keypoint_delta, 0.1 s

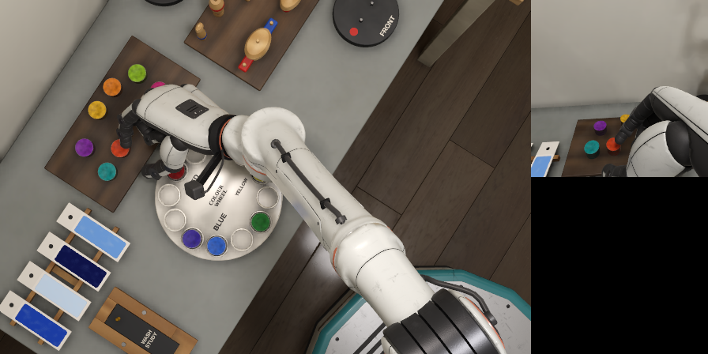R -211 1294 124, -47 81 -35, -61 -2 79, 20, tips 21 37 177, 21 96 178, 9 62 105, -14 57 94, -30 56 84. Base. Camera 1357, 0 100 7, 100 0 0

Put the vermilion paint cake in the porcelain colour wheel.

R473507515499499502503499494t500500500i500499500m500500500r500500500l500500500
